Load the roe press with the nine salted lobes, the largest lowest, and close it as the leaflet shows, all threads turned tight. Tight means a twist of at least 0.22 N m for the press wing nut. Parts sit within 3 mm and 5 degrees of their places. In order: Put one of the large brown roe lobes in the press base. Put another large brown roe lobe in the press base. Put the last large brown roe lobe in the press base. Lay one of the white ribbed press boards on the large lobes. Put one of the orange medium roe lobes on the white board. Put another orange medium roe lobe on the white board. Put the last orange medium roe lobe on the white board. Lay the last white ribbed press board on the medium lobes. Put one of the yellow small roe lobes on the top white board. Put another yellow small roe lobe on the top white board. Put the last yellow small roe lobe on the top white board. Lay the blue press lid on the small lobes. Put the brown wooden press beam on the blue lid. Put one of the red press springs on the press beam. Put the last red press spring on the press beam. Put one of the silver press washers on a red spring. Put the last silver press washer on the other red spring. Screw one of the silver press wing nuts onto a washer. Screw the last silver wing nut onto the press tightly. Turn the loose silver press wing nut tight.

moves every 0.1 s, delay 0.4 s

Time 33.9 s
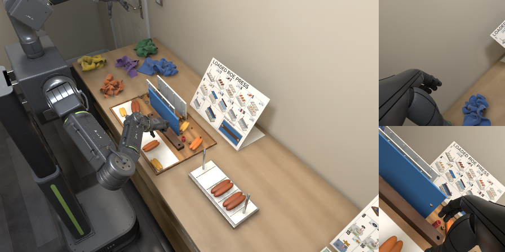C546 R463738479509598515571483568054t513506605i520573605m506573605r492534555l482533550e443684382 L408658611517598509414520453080t513510603i518411604m503410605r489410602l476412586e309642592

R455506574494467499500
R457508574494469500500
R459512575494471501500e509510588
R462516575494472502500e503504589
R466524571494475502500e496501583
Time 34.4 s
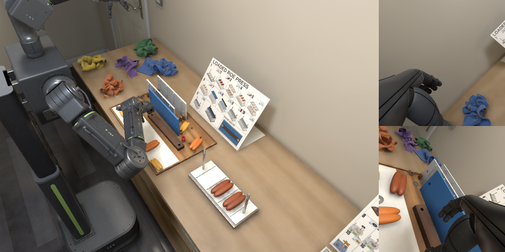C546 R445740507507599511530487595054t513506605i520573605m506573605r492534555l482533550e449702406 L408658611517598509414520453080t513510603i518411604m503410605r489410602l476412586e309642592

R470531565495478503500
R478536548497485502500
R487537529
R494528513500497500500
hold
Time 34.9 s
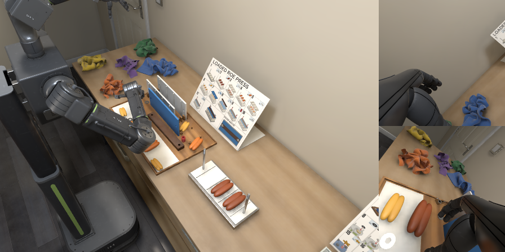C546 R429745536502600503491497600054t513506605i520573605m506573605r492534555l482533550e451707440 L408658611517598509414520453080t513510603i518411604m503410605r489410602l476412586e309642592

hold
hold
hold
hold
hold
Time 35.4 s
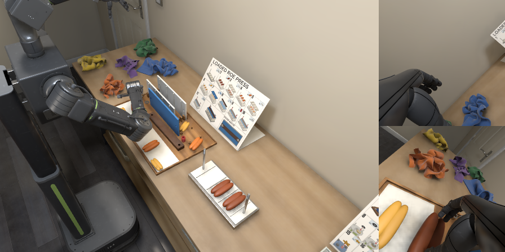C546 R424758549500600500478500598054t513506605i520573605m506573605r492534555l482533550e446709454 L408658611517598509414520453080t513510603i518411604m503410605r489410602l476412586e309642592

hold
R501499498
hold
hold
hold
hold
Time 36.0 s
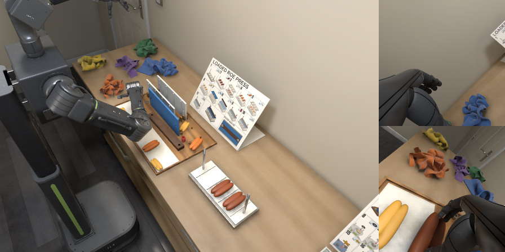C546 R424758549500600500478500598054t513506605i520573605m506573605r492534555l482533550e446709454 L408658611517598509414520453080t513510603i518411604m503410605r489410602l476412586e309642592

Rt500497500i500504500m500501500
Rt500486499i500516497m499510499r500500508l501499503
Rt500474493i499528490m499522494r498514532l500503521
Rt499470487i498528487m498530489r495548540l496528537
Rt499478487i498521488m498527488r496571523l492563523
Rt500488490m499516491r500556502l492568496
